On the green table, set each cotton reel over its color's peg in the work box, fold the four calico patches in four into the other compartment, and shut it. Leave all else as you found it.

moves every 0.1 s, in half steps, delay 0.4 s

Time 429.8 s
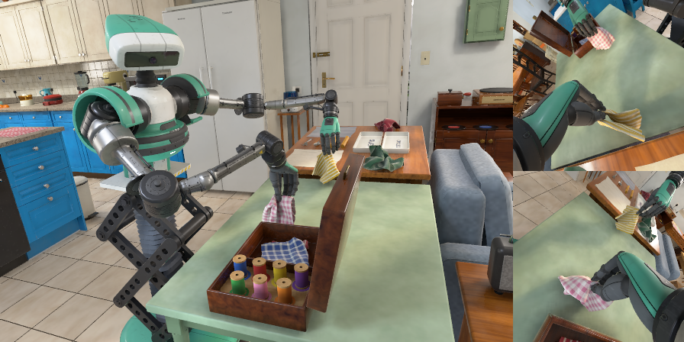C519 R509614518498600494540506592000t515538625i522551626m504549625r487547622l472549609e433579457 L562604601501600505530495595000t514460626i521447626m504450626r487452622l473451609e491556634

R509522523498500500500 L490534473
R507522525 L490534471502500500500
R510522527498500500500 L490532471502500498500
R510520527498500500500 L490530471502500498500
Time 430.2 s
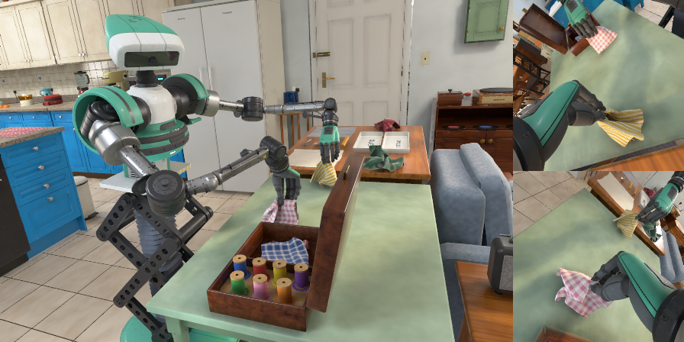C519 R511619523497600492540509591000t515538625i522551626m504549625r487547622l472549609e435581461 L560612596502600507530493595000t514459626i521447626m504450626r487452622l473451609e490559634

R510518527498500500500 L489528470502500500500
R510518529498500500500 L489526468502500500500
R512516528498500500500 L489526466502500500500
R512514528498500500500 L489524466502500500500
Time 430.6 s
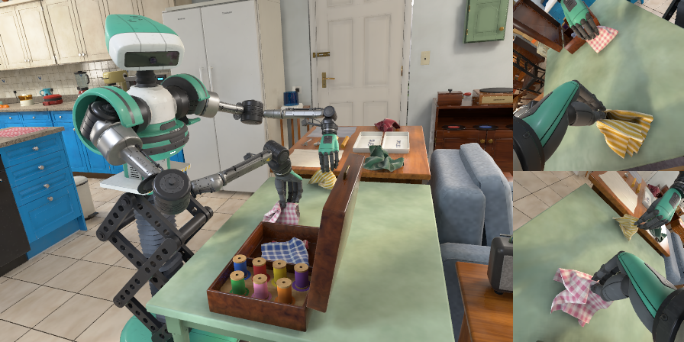C519 R513624528496599491539510591000t515538625i522551626m504549625r487547622l472549609e437582466 L558619590503600509530491595000t514459626i521447626m504450626r487452622l473451609e489563633

R511514530498500500500 L486522464502500500500
R511514530498500500500 L486522464502500498500e503504493
R510512527 L487520466503500497500
R509510523 L490516471
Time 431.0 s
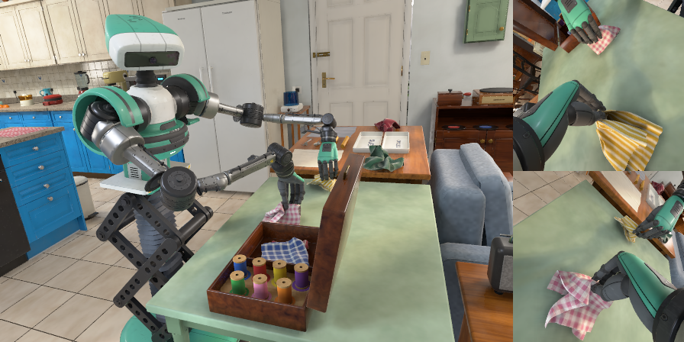C519 R515628534495599489539512591000t515538625i522551626m504549625r487547622l472549609e440582471 L556625583503599510530489595000t514459626i521447626m504450626r487452622l473451609e489566631

R508510519498500500500 L491514477
R505508513 L494510483
R502502508 L498504490500500500500
hold
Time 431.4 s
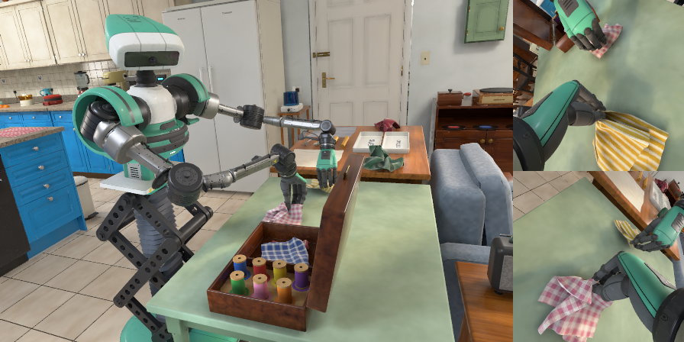C519 R517631540495599488539513591000t515538625i522551626m504549625r487547622l472549609e443581477 L554630576504599512530487595000t514459626i521447626m504450626r487452622l473451609e489567629

hold
R500500500
hold
hold
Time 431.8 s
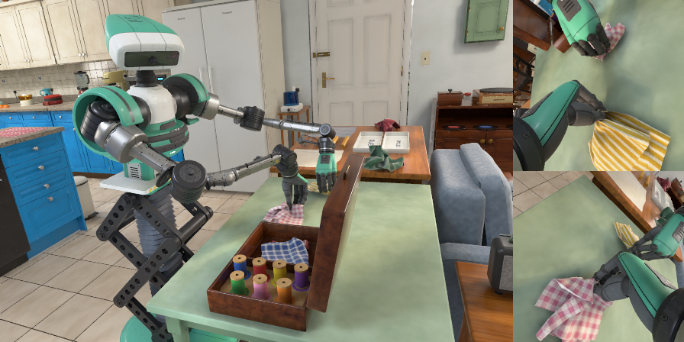C519 R518633543494599487539514591000t515538625i522551626m504549625r487547622l472549609e445581481 L552632572504599513530486595000t514459626i521447626m504450626r487452622l473451609e489568628

hold
Lt502483495
Rt501507498i499497499m500502500r500505500l499505501 Lt502490497i499506498m500499499r500496501l499496501
Rt501497499i499508500m500511500r499515501l499513501 Lt501504499i500494500m500490500r500488501l499491501
Rt500489500i499517501m500516501r500516501l500519501 Lt501513499i500487500m500488499r500485500l499484501
Rt500487500i500516499m500514500r501509499l501513500 Lt501515499i500487499m500486500r500483500l500484499
Rt500491501i500509500r501508499l501507499 Lt500511499i500491499r501491499l501490499
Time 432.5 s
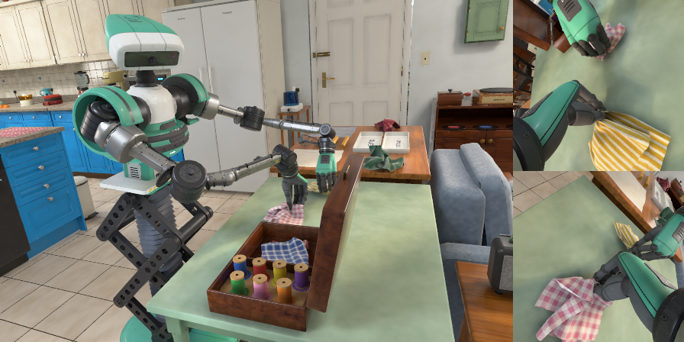C519 R518633543494599487539514591000t515538625i522551626m504549625r487547622l472549609e445581481 L552632572504599513530486595000t514459626i521447626m504450626r487452622l473451609e489568628

Rt500497500i500502499l501503499 Ll501495499
Rr500504500 Lt500501500
hold
hold
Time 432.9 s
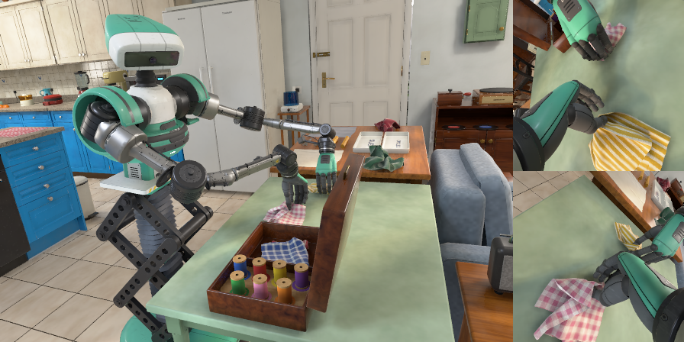C519 R518633543494599487539514591023t515528624i521566625m504565625r487562622l472567610e445581481 L552632572504599513530486595021t515471625i521435626m504435625r487434622l472433610e489568628

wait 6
R502496510507500496500 L500492500498500500500
R506492517513500493500 L500484500496500501500
R506478517515500493500 L500474500494500501500
R504460511513500495500 L500470498495500503500
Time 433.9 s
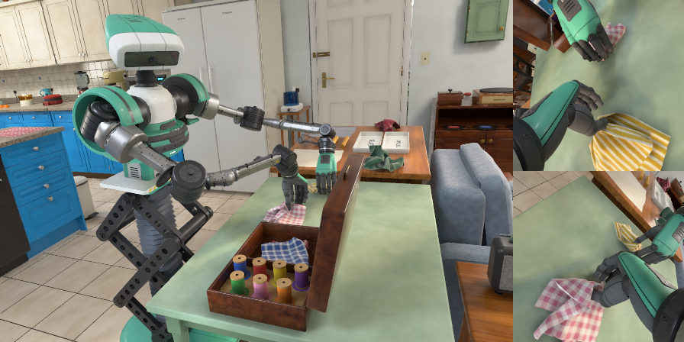C519 R518633543494599487539514591025t515527624i521567625m504567625r488567621l472569609e445581481 L552632572504599513530486595026t515473624i521433625m504433625r488433621l473430609e489568628

R501452506509500496500 L500466500493500504500
R500450498505502497500 L498466500493500504500
R498450488504504499500 L497468503494498501500
R493452479502506500500e498488472 L495468505494498501500
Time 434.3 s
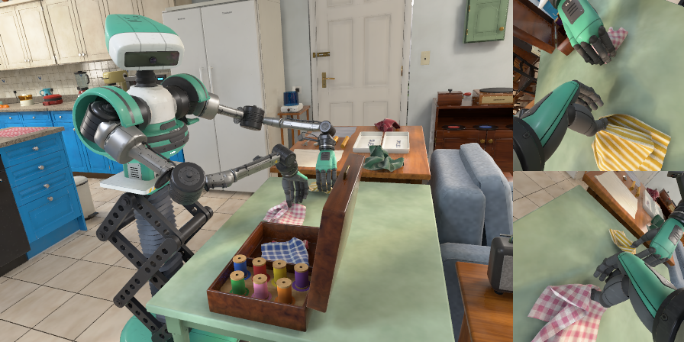C519 R520630546498600495540505592025t515527624i521567625m504567625r488567621l472569609e444582480 L552628572504599510530490595026t515473624i521433625m504433625r488433621l473430609e489568629

R492456471502508500500e493488465 L493470508494498501500
R489462468500508500500 L491470508
R488464464500508500500 L491470508497498503500
R488464464500510500500 L491470508497498503500
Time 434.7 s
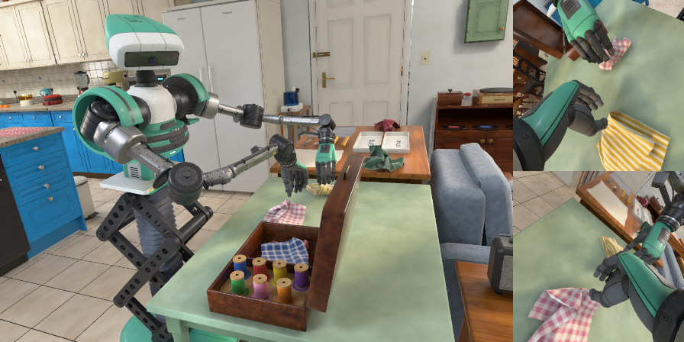C519 R519619545500600500541500591025t515527624i521567625m504567625r488567621l472569609e443581477 L552621572502600505529495596026t515473624i521433625m504433625r488433621l473430609e489566631

R489466468500510502500 L491472508496498501500
R492470471500508502500 L491474506498498500500
R493476477500506500500 L493480508498498500500
R494482483 L495486505
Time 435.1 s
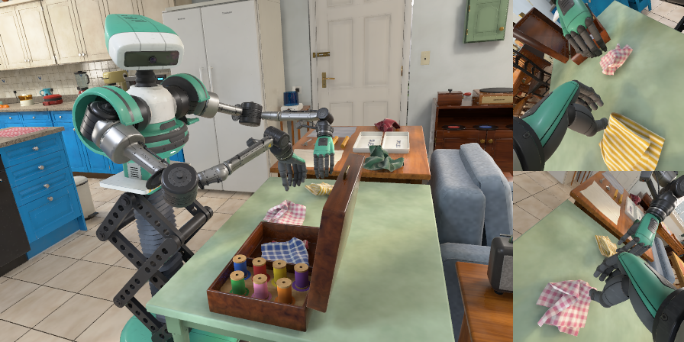C519 R517611538501600500547500588025t515527624i521567625m504567625r488567621l472569609e442579470 L550615574500600502528498596026t515473624i521433625m504433625r488433621l473430609e488564634

R496490493500502500500
hold
L500498500
hold
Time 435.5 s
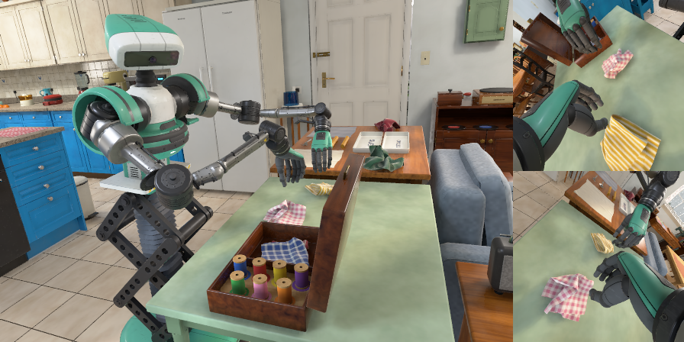C519 R516606532500600500552500586025t515527624i521567625m504567625r488567621l472569609e439578465 L549611575500600500527500596026t515473624i521433625m504433625r488433621l473430609e486563638

R500500500
hold
hold
R497496486500504500500 L485502489
R492490473500506500500 L471502478500498500500
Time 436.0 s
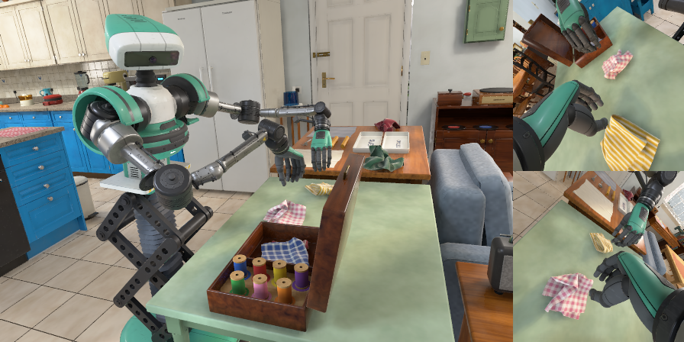C519 R515605532500600500552500585025t515527624i521567625m504567625r488567621l472569609e439578464 L549610575500600500527500596026t515473624i521433625m504433625r488433621l473430609e486563638

R489486457500510500500 L454504467
R487482448500514500500 L444504459
R486480442500516500500 L439506456500498500500
R486482444500514500500 L439506456e489500517
R486482444500514500500 L439506456e491498514
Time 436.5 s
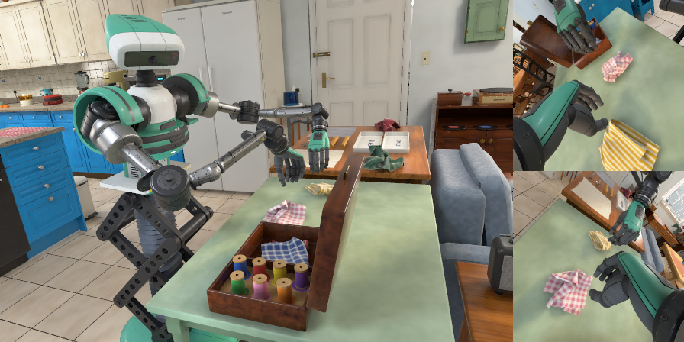C519 R515604528500600500555500584025t515527624i521567625m504567625r488567621l472569609e438578462 L545610572500600500526500597026t515473624i521433625m504433625r488433621l473430609e485563639

R486482444500514500500 L441506455
R486480444500516500500 L441506455498498502500
R484480444500516502500 L439506456
R487482448498514502500 L444504459500498500500
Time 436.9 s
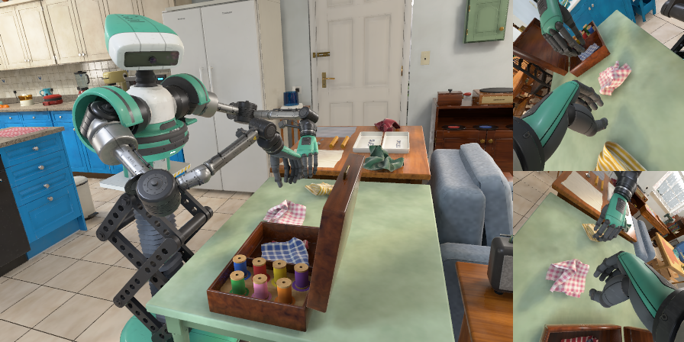C519 R512600516500600500563500577025t515527624i521567625m504567625r488567621l472569609e432578455 L532612563501600501525499597026t515473624i521433625m504433625r488433621l473430609e482564643

R488484453498512500500 L451504463
R491488465500508500500 L461504471
R495492475500506500500 L473502479
R498496488 L485500489
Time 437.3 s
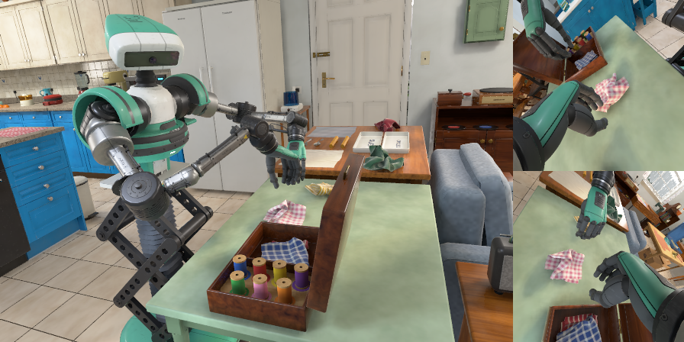C519 R509596504500600500572500570025t515527624i521567625m504567625r488567621l472569609e426577448 L520613553500600500524500597026t515473624i521433625m504433625r488433621l473430609e481565644

R499498496
hold
hold
L500500500500498500500
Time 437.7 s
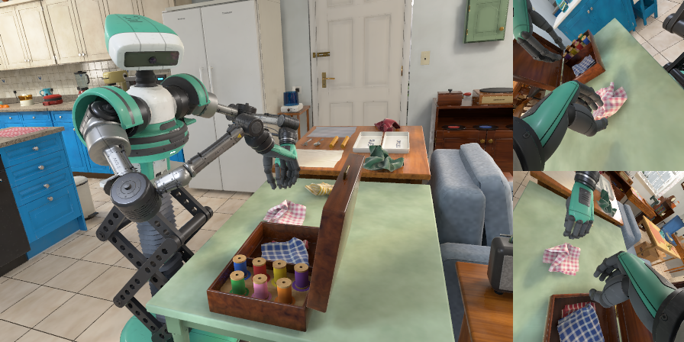C519 R507594498500600500576500565025t515527624i521567625m504567625r488567621l472569609e422575445 L513614548500600500524500597026t515473624i521433625m504433625r488433621l473430609e481567644

hold
hold
hold
R495498497 L494502491500504500500
R492496493 L488506482500510498500
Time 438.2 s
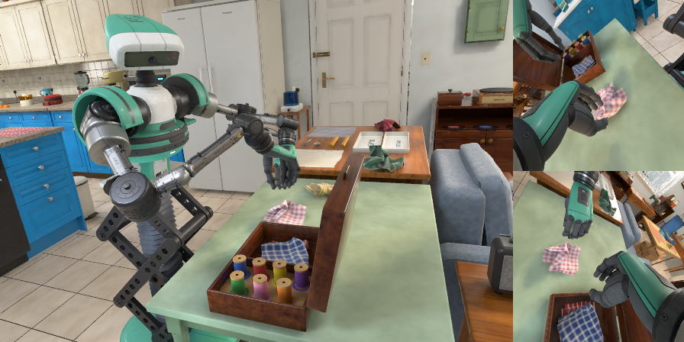C519 R507594497500600500576500565025t515527624i521567625m504567625r488567621l472569609e421575444 L512614548500600500523500597026t515473624i521433625m504433625r488433621l473430609e481567644

R490494492 L482510471500514498500
R488492490 L478514464502518498500
R485492489 L475516460502520498500
R483492489 L475514460502520498500
R483492489 L475514460502518498500
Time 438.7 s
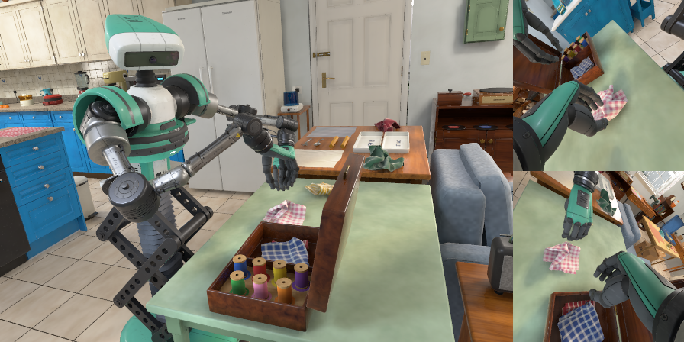C519 R506593497500600500576500565025t515527624i521567625m504567625r488567621l472569609e421575444 L511615545501600500527500596026t515473624i521433625m504433625r488433621l473430609e481568642

R485492489 L475514460500518498500
R487492488 L475514460500520498500
R486492491 L476516462500520498500e513508463
R486492491 L476520464502518498500
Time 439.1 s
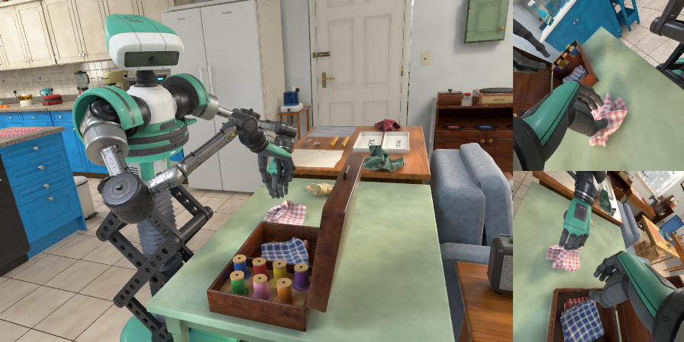C519 R503592494500600500576500565025t515527624i521567625m504567625r488567621l472569609e418575442 L506618537502600501540498591026t515473624i521433625m504433625r488433621l473430609e484571635

R485490489 L481526467501516496500
R485490489 L484534475499514496500
R485492489 L488542484500512498500
R486494491 L492542491500508498500
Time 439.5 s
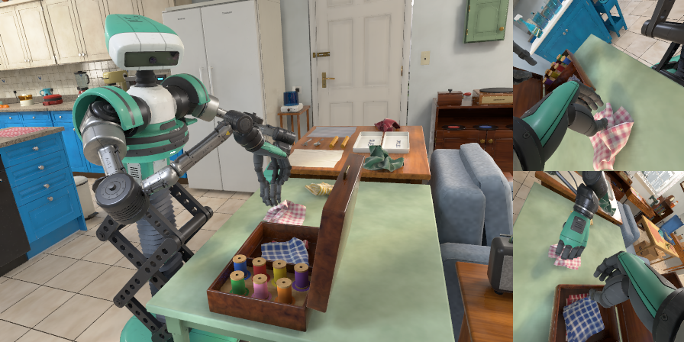C519 R500590492500600500576500565025t515527624i521567625m504567625r488567621l472569609e415574440 L501621529504600501553497585026t515473624i521433625m504433625r488433621l473430609e486574627

R488494492 L497538495500506498500
R492494493 L497530497500506498500
R495496495 L497522497
hold
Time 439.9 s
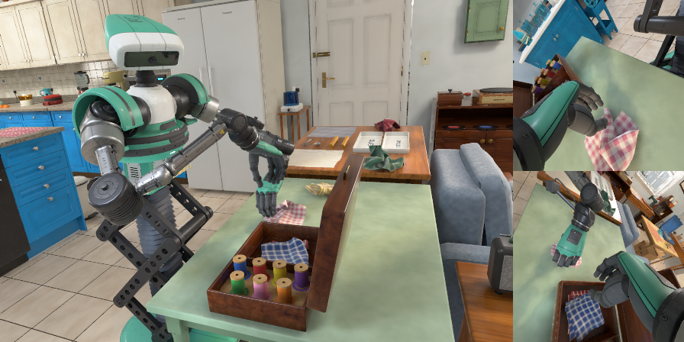C519 R497588490500600500576500565025t515527624i521567625m504567625r488567621l472569609e413573438 L498629524506600501561496579026t515473624i521433625m504433625r488433621l473430609e487577621

L500502500
R498498500
hold
hold
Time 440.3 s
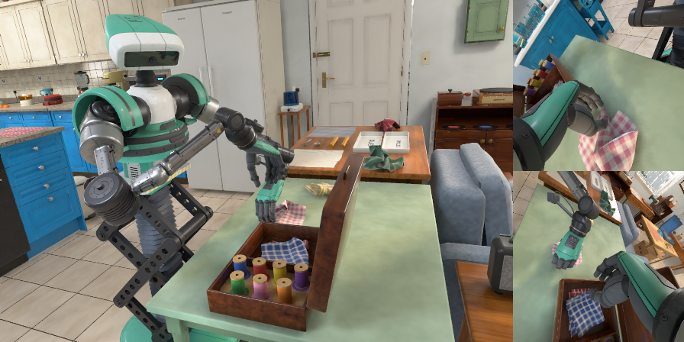C519 R496588488500600500576500565025t515527624i521567625m504567625r488567621l472569609e411572437 L497635523507600501563495577026t515473624i521433625m504433625r488433621l473430609e486580618

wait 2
L500502502
L500506502
L502506502500500502500
L502504502499500504500
L502502502499500504500
hold
